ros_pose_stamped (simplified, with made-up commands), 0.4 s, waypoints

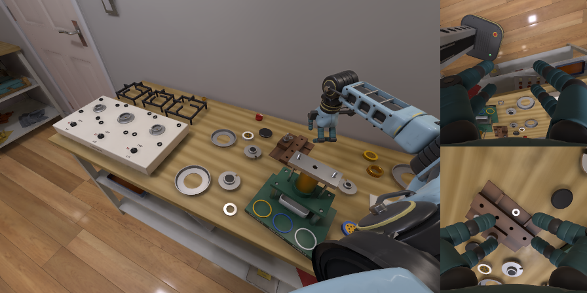R 416 -612 121, 4 -13 -99, -87 49 -10, 39, tips 18 -27 112, 19 28 113, -19 31 115, -19 -29 113. L 303 239 370, 0 0 -100, 94 33 0, 49, tips 19 33 131, 19 -33 131, -19 -33 131, -19 33 131. Base. Head -29 46. Camera 123 -40 613, 61 -33 -72, -48 -88 0
right_pose: {position: {x: 0.4165, y: -0.6117, z: 0.1211}, orientation: {x: 0.503, y: -0.862, z: 0.065, w: 0.017}}
right_gripper: {position: 0.0391}
right_thumb: {thumb_x: 0.0183, thumb_y: -0.0271, thumb_z: 0.1117}
right_index: {index_x: 0.0186, index_y: 0.0282, index_z: 0.1135}
right_middle: {middle_x: -0.0186, middle_y: 0.0306, middle_z: 0.1154}
right_ring: {ring_x: -0.0186, ring_y: -0.0286, ring_z: 0.1135}
left_pose: {position: {x: 0.3029, y: 0.2394, z: 0.3701}, orientation: {x: -0.579, y: -0.816, z: 0.000, w: 0.001}}
left_gripper: {position: 0.0493}
left_thumb: {thumb_x: 0.0185, thumb_y: 0.0326, thumb_z: 0.1314}
left_index: {index_x: 0.0186, index_y: -0.0329, index_z: 0.1311}
left_middle: {middle_x: -0.0186, middle_y: -0.0328, middle_z: 0.1311}
left_ring: {ring_x: -0.0186, ring_y: 0.0328, ring_z: 0.1310}
base: {forward: 0.0000, left: 0.0000, turn_left: 0.000}
head: {pan: -0.499, tilt: 0.800}

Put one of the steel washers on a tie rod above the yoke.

right_pose: {position: {x: 0.4141, y: -0.6060, z: 0.1115}, orientation: {x: 0.691, y: -0.721, z: 0.054, w: 0.002}}
right_gripper: {position: 0.0162}
right_thumb: {thumb_x: 0.0184, thumb_y: -0.0171, thumb_z: 0.1095}
right_index: {index_x: 0.0186, index_y: 0.0151, index_z: 0.1092}
right_middle: {middle_x: -0.0186, middle_y: 0.0158, middle_z: 0.1098}
right_ring: {ring_x: -0.0186, ring_y: -0.0152, ring_z: 0.1092}
left_pose: {position: {x: 0.3031, y: 0.2394, z: 0.3701}, orientation: {x: -0.579, y: -0.815, z: 0.000, w: 0.001}}
left_gripper: {position: 0.0498}
left_thumb: {thumb_x: 0.0185, thumb_y: 0.0327, thumb_z: 0.1314}
left_index: {index_x: 0.0186, index_y: -0.0326, index_z: 0.1311}
left_middle: {middle_x: -0.0186, middle_y: -0.0330, middle_z: 0.1311}
left_ring: {ring_x: -0.0186, ring_y: 0.0327, ring_z: 0.1313}
base: {forward: -0.0002, left: -0.0001, turn_left: 0.000}
head: {pan: -0.497, tilt: 0.800}
